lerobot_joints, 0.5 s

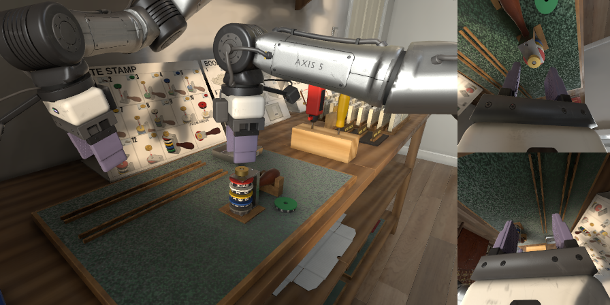R joints 48 26 -57 70 61 -101 34, 549 -216 989, -28 0 -96, 1 -100 0, 62. L joints 40 3 -79 94 40 -98 47, 350 -97 969, 0 0 -100, 58 82 0, 45. Torso joints 550. Base. Camera 721 207 1157, -69 -62 -37, -67 74 1
{"right_j1.pos": 48.3, "right_j2.pos": 26.1, "right_j3.pos": -56.7, "right_j4.pos": 69.8, "right_j5.pos": 60.9, "right_j6.pos": -100.6, "right_j7.pos": 33.9, "right_grip.pos": 66, "left_j1.pos": 39.5, "left_j2.pos": 2.9, "left_j3.pos": -79.0, "left_j4.pos": 93.8, "left_j5.pos": 39.8, "left_j6.pos": -97.8, "left_j7.pos": 46.9, "left_grip.pos": 48, "t1.pos": 549.8, "forward.pos": 0.0, "left.pos": 0.0, "turn_left.pos": 0.0}

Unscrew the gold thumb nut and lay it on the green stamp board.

{"right_j1.pos": 48.3, "right_j2.pos": 26.1, "right_j3.pos": -56.7, "right_j4.pos": 69.9, "right_j5.pos": 60.8, "right_j6.pos": -100.6, "right_j7.pos": 34.0, "right_grip.pos": 66, "left_j1.pos": 39.5, "left_j2.pos": 2.9, "left_j3.pos": -79.1, "left_j4.pos": 93.8, "left_j5.pos": 39.8, "left_j6.pos": -97.8, "left_j7.pos": 47.0, "left_grip.pos": 48, "t1.pos": 549.8, "forward.pos": 1.5, "left.pos": -0.5, "turn_left.pos": 0.0}
